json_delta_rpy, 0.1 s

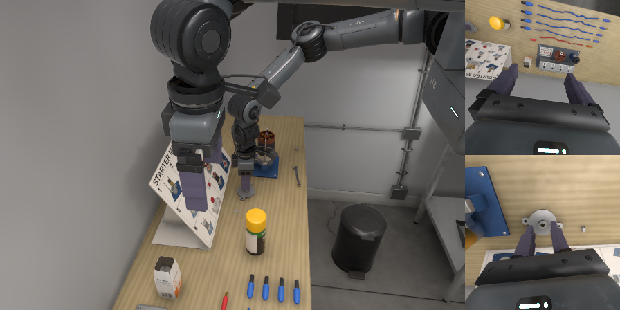R 525 -154 43, 0 0 -100, -13 99 0, 34. L 518 322 479, 0 0 -100, 0 100 0, 94. Base. Camera 407 676 797, 15 -78 -60, -99 -17 -3

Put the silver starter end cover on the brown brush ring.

{"right": {"position": {"x": 0.0, "y": 0.0, "z": -3.4}}}
